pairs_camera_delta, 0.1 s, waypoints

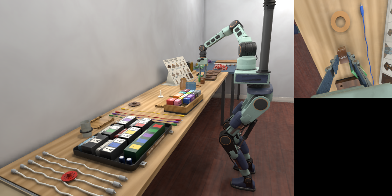R 578 -232 2058, 6 96 28, -88 -8 47, 33. Base. Camera 1235, -7 -96 -28

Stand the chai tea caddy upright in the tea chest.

position x=+0 y=-1 z=+0 rotation rx=+0.1 ry=+0.6 rz=+0.4 grip=-7 | base forward=+0 left=+0 turn_left=+0.0
